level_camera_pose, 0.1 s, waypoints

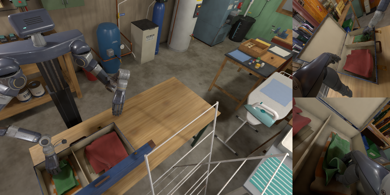R -511 1187 382, 0 100 0, 39 0 -92, 32, tips 15 26 124, 21 70 125, 4 74 125, -12 67 122, -28 69 109. L -127 853 681, 0 100 0, 20 0 98, 96, tips 15 13 123, 21 -106 124, 4 -107 125, -12 -107 122, -28 -104 102. Base. Camera 1235, 6 73 68, 100 -9 0
R372797346500600500539500408032t500500500i500500500m500500500r500500500l500500500 L468713420500600500520500598096t500500500i500500500m500500500r500500500l500500500 B500500500

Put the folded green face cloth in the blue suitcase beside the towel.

R372794346500600501539501408045t500490500i501509500m500505500r500511500l500511500 Lt500500501i500499500r500500499
